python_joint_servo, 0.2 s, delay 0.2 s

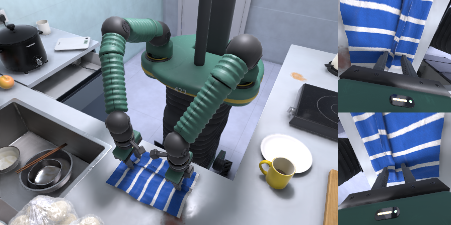R joints 1 60 31 79 -27 59 -56, 514 -37 874, -18 -1 -98, 98 2 -18, 40. L joints 13 53 24 91 -23 52 -69, 501 162 874, -18 0 -98, -98 -2 18, 40. Torso joints 676. Base. Camera 943 363 1669, -63 -36 -68, -50 87 0
right.servo_j([0.015, 1.042, 0.533, 1.377, -0.479, 1.030, -0.978])
right.gripper.move(0.040)
left.servo_j([0.223, 0.919, 0.419, 1.580, -0.403, 0.911, -1.200])
left.gripper.move(0.040)
torso.move(0.676)
base.move(0.000, 0.000, 0.000)

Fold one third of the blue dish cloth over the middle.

right.servo_j([-0.009, 0.996, 0.475, 1.476, -0.563, 0.808, -0.896])
left.servo_j([0.204, 0.889, 0.381, 1.658, -0.466, 0.691, -1.142])
